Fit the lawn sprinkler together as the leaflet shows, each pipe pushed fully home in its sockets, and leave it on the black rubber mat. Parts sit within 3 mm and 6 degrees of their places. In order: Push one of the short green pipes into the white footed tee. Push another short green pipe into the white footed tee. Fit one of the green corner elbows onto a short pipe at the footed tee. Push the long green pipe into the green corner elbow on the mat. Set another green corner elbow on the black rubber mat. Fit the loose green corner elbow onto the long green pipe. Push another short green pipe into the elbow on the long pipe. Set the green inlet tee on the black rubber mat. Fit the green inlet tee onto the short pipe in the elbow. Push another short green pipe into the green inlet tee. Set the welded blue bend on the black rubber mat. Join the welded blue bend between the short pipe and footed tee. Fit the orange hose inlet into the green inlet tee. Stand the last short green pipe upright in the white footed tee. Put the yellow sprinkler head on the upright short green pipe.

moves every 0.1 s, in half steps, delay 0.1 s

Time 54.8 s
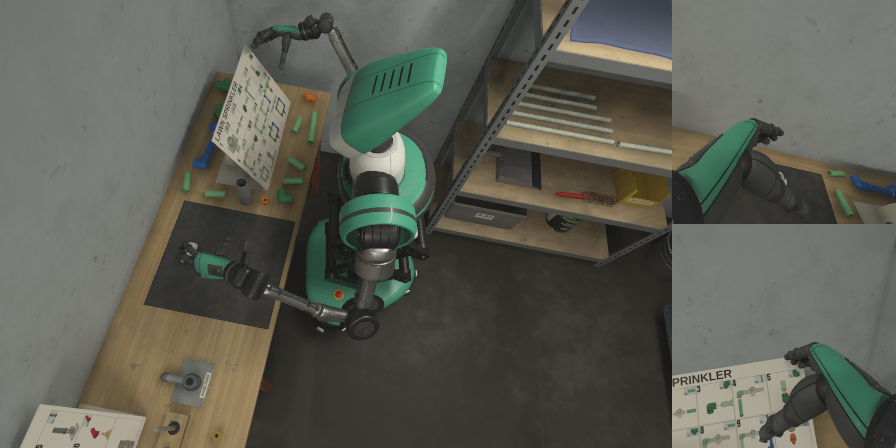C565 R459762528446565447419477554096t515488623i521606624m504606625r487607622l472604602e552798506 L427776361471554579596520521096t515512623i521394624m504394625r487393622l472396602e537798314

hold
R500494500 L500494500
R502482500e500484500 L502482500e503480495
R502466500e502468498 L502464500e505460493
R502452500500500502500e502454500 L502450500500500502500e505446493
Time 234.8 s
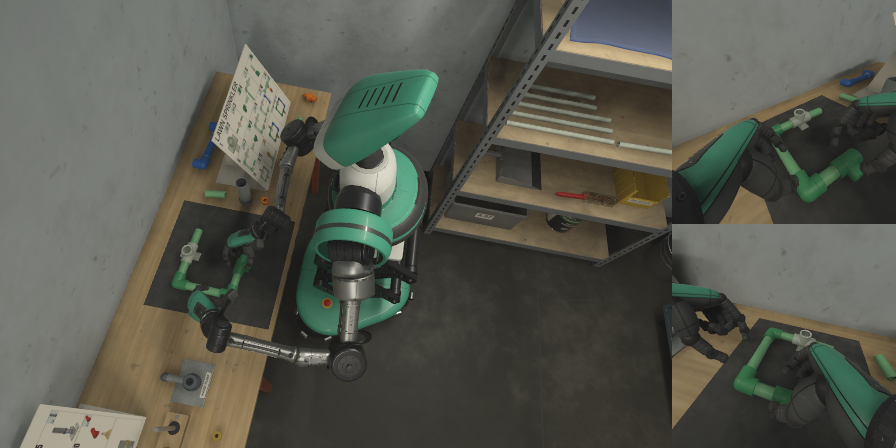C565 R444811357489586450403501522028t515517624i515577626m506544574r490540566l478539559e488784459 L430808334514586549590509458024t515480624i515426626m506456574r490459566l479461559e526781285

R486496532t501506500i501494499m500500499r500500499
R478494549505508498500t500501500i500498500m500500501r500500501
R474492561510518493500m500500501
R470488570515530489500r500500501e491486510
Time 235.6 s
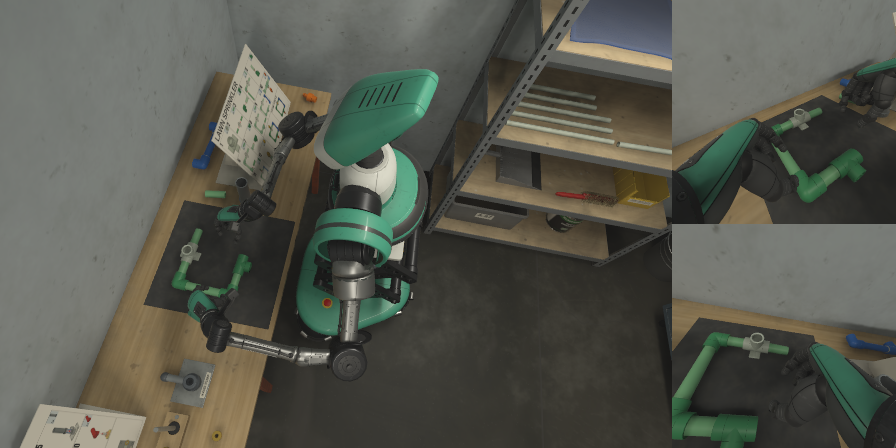C565 R433808381487594468415506552026t515518624i515575626m506544575r490540566l478539559e486780464 L430808334514586549590509458024t515480624i515426626m506456574r490459566l479461559e526782285

R468490566519548474500e471460478
R468492566517550473500e460438489
R466490567514550472500e461430495
R467492569511548471500e466428497
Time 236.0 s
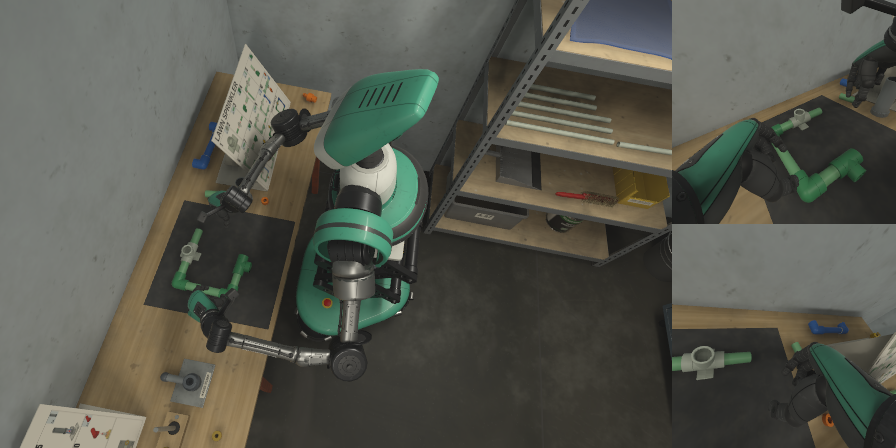C565 R427807396497598483441512580026t515518624i515575625m506544575r490540566l478539559e480772460 L430808333514586549590509458024t515480624i515426626m506456574r490459566l479461559e526781285

R466492572507548471500e472424501
R466494576505548472500e479434503
R469500579501546473500e484448503
R474508579500540474500e492468506
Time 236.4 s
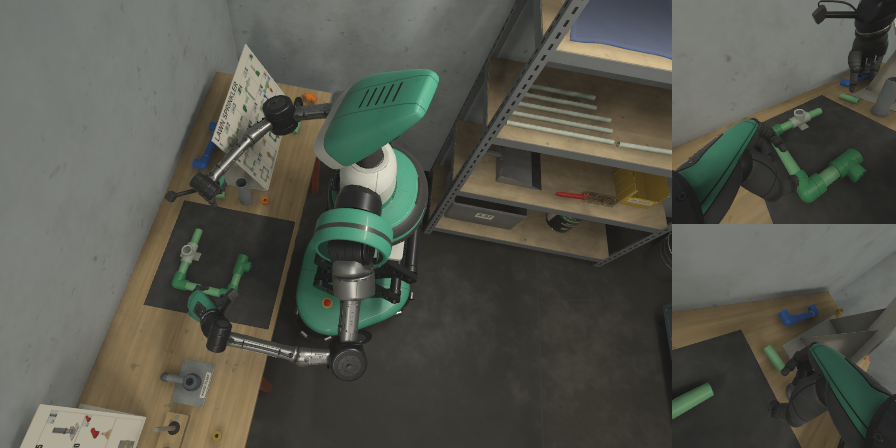C565 R420806411513598486475517595026t515518624i515575625m506544575r490540566l478539559e474758460 L430808334514586549590509458024t515480624i515426626m506456574r490459566l479461559e526781285

R476514576497534477500e496482506
R485524566497524484500e499488512
R492528556499516492500e499486518
R497524543e501486522
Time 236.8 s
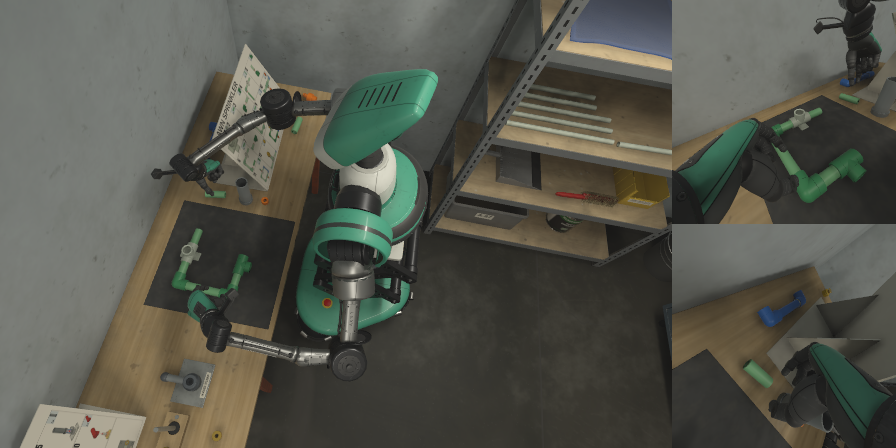C565 R416809426523595480499521598026t515518624i515575625m506544575r490540566l478539559e473753461 L430808334514586549590509458024t515480624i515426626m506456574r490459566l479461559e526782285

R499518529500502500500e501488517
R500512515e500494509
hold
hold
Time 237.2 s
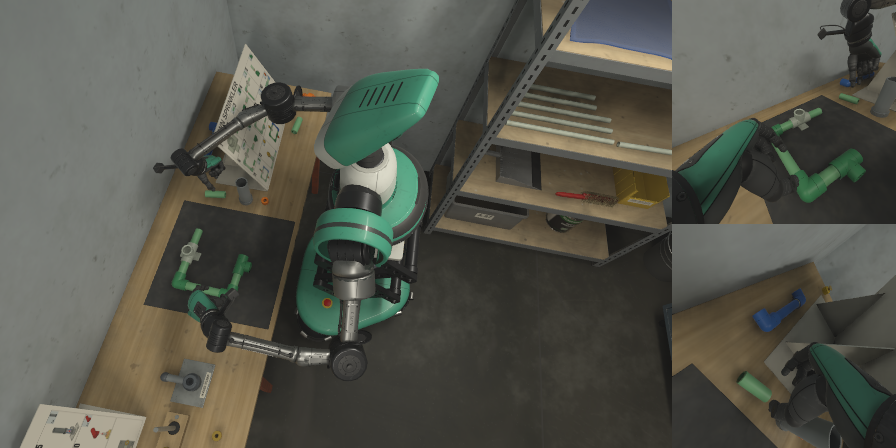C565 R416813431523595479502521598026t515518624i515575625m506544575r490540566l478539559e473750465 L430808334514586549590509458024t515480624i515426626m506456574r490459566l479461559e526781285

hold
hold
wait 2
R498518495
R494538492499500498500
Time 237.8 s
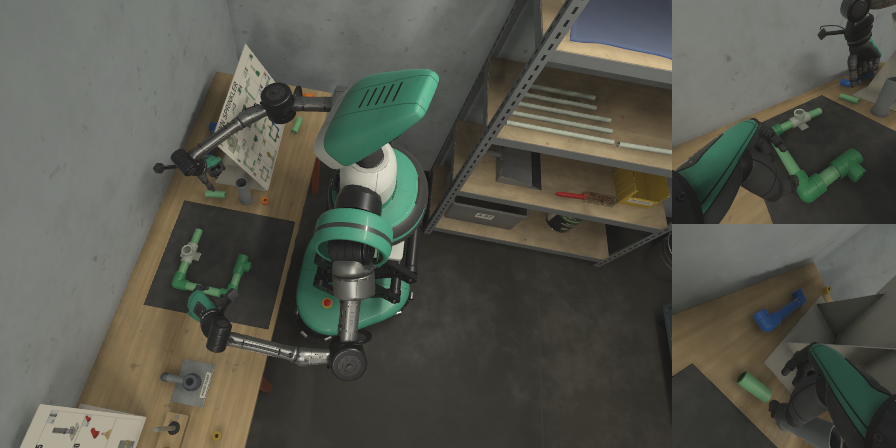C565 R416813431523595479502521598026t515518624i515575625m506544575r490540566l478539559e473750465 L430808334514586549590509458024t515480624i515426626m506456574r490459566l479461559e526781285

R493550490
R496548491500498500500
R499542492
R499532494t500503500i500497500
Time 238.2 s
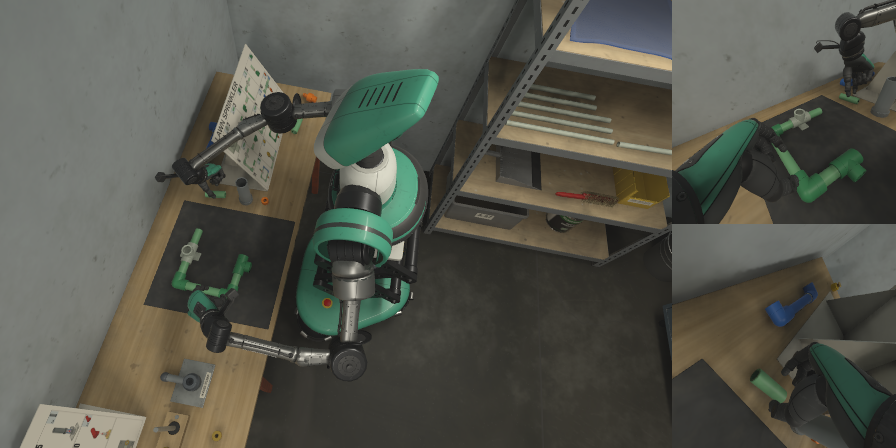C565 R415823429525595479501521598026t515518624i515575625m506544575r490540566l478539559e473755459 L430808334514586549590509458024t515480624i515426626m506456574r490459566l479461559e526781285

R500520496m500500499r500500499
R500512496t500507499i500492499m500500497r500500497l500500499
Rt500503500i500496500m500499500r499500500l500500501
Rt500503500i500496500m500500501r500500501
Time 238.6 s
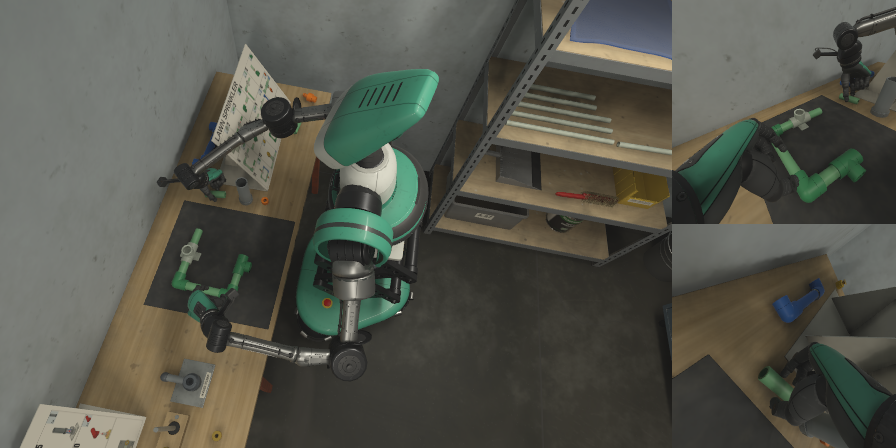C565 R415828428524595479501521598018t515523624i515569625m506544573r490540565l478539559e474757457 L430808334514586549590509458024t515480624i515426626m506456574r490459566l479461559e526781285

Rt500502500i500496500
Rt500503500i500495500
Rt500503500i500496500
Rt500503500i500496500
